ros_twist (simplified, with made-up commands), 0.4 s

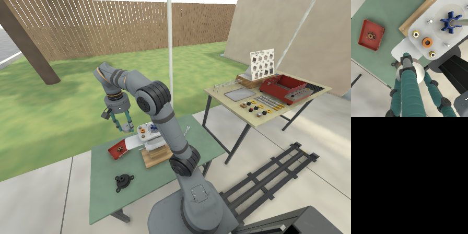R 539 168 382, 1 1 -100, 0 -100 -1, 58. Base. Camera 15 131 864, 66 -34 -67, -45 -89 0

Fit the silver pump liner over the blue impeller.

twist: {linear: {x: -0.001, y: -0.127, z: 0.171}, angular: {x: 0.00, y: 0.00, z: 0.00}}
gripper: {position: 0.050}
cmd_vel: {linear: {x: 0.000, y: 0.000}, angular: {z: 0.000}}
